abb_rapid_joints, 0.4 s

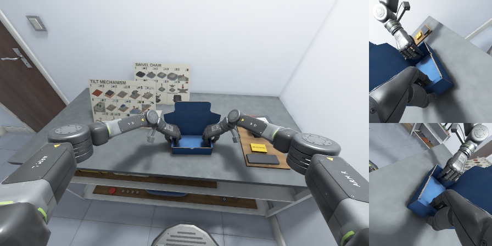R joints 68 22 -93 48 -59 53 95, 559 -109 798, 9 0 -100, -3 100 0, 5, tips 15 36 124, 22 55 126, 4 57 124, -12 56 121, -27 57 109. L joints 68 26 -94 58 -64 45 107, 546 98 798, 9 0 -100, -8 100 -1, 5, tips 15 -36 124, 21 -55 126, 4 -56 125, -13 -56 122, -27 -56 109. Torso joints 347. Base. Head 4 45. Camera 80 5 1441, 70 4 -72, 6 -100 0
T_ROB_R: MoveAbsJ [68.5,22.0,-92.6,48.0,-59.3,52.9,94.9], vmax, fine, tool0;
T_ROB_R: g_MoveTo 5.0;
T_ROB_R: Set_thumb [15.1,36.1,124.2];
T_ROB_R: Set_index [21.7,55.3,125.8];
T_ROB_R: Set_middle [4.0,56.8,124.3];
T_ROB_R: Set_ring [-12.1,56.4,121.3];
T_ROB_R: Set_little [-27.5,56.7,109.1];
T_ROB_L: MoveAbsJ [68.3,25.7,-94.0,58.1,-64.0,44.9,107.1], vmax, fine, tool0;
T_ROB_L: g_MoveTo 4.9;
T_ROB_L: Set_thumb [14.9,-35.6,124.3];
T_ROB_L: Set_index [21.0,-54.8,125.6];
T_ROB_L: Set_middle [3.6,-56.1,125.1];
T_ROB_L: Set_ring [-12.5,-56.3,121.7];
T_ROB_L: Set_little [-27.4,-56.2,109.5];
Set_torso [347.0];
Set_base [0.0,0.0,0.0];
Set_head [3.6,45.1];

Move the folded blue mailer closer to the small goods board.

T_ROB_R: MoveAbsJ [68.3,21.9,-92.6,47.7,-59.3,52.8,94.9], vmax, fine, tool0;
T_ROB_R: g_MoveTo 3.7;
T_ROB_R: Set_thumb [15.1,35.1,124.2];
T_ROB_R: Set_index [21.6,56.5,125.8];
T_ROB_R: Set_middle [3.9,58.0,124.4];
T_ROB_R: Set_ring [-12.1,57.6,121.3];
T_ROB_R: Set_little [-27.5,57.8,109.2];
T_ROB_L: MoveAbsJ [68.5,25.5,-94.5,58.0,-64.5,44.6,108.2], vmax, fine, tool0;
T_ROB_L: g_MoveTo 3.6;
T_ROB_L: Set_thumb [14.8,-34.4,124.3];
T_ROB_L: Set_index [21.1,-55.8,125.7];
T_ROB_L: Set_middle [3.6,-57.1,125.0];
T_ROB_L: Set_ring [-12.6,-57.3,121.6];
T_ROB_L: Set_little [-27.4,-57.1,109.4];
Set_base [-0.1,0.1,0.0];
